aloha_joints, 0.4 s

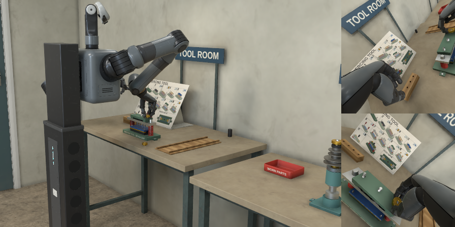R joints 108 38 -121 137 38 -67 135, 402 30 936, 0 1 -100, 100 10 0, 21, tips 16 27 124, 25 63 125, 6 65 124, -13 42 56. L joints -16 54 26 131 73 -81 -8, 438 388 1015, 0 0 -100, -89 46 0, 18, tips 17 -29 124, 25 -64 125, 6 -64 125, -13 -40 67. Torso joints 685. Base. Camera -892 -1735 1393, 63 75 -20, 77 -64 1
[-0.271, 0.935, 0.454, 2.294, 1.267, -1.412, -0.145, 0.19, 0.017, -0.029, 0.124, 0.025, -0.064, 0.125, 0.006, -0.064, 0.125, -0.013, -0.040, 0.067, 1.888, 0.663, -2.109, 2.394, 0.658, -1.169, 2.355, 0.22, 0.016, 0.027, 0.124, 0.025, 0.063, 0.125, 0.006, 0.065, 0.124, -0.013, 0.042, 0.056, 0.685, 0.000, 0.000, 0.000]

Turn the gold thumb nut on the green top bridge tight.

[-0.272, 0.934, 0.456, 2.297, 1.267, -1.412, -0.143, 0.19, 0.017, -0.029, 0.124, 0.025, -0.064, 0.125, 0.006, -0.064, 0.125, -0.013, -0.040, 0.067, 1.790, 0.446, -1.836, 2.193, 1.261, -1.606, 2.873, 0.06, 0.018, 0.035, 0.122, 0.025, 0.059, 0.124, 0.006, 0.062, 0.123, -0.013, 0.042, 0.056, 0.685, 0.000, 0.000, 0.000]
